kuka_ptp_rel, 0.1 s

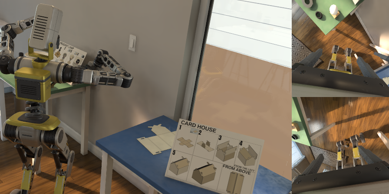R joints 70 66 -56 119 -71 93 -110, 356 -207 966, -8 39 -92, -29 -89 -35, 110. L joints 118 26 -77 88 -63 115 -109, 392 98 1159, 0 0 -100, 0 -100 0, 110. Torso joints 351. Base. Camera -1629 -767 1747, 92 7 -39, 12 -99 11

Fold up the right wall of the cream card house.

R: PTP_REL {A1 0.00, A2 -0.08, A3 -0.04, A4 -0.12, A5 -0.04, A6 0.03, A7 -0.04}
L: PTP_REL {A1 -0.05, A2 -0.03, A3 -0.04, A4 -0.11, A5 -0.06, A6 0.00, A7 -0.11}
SET_base({forward 5.7, left 0.5, turn_left -2.54})
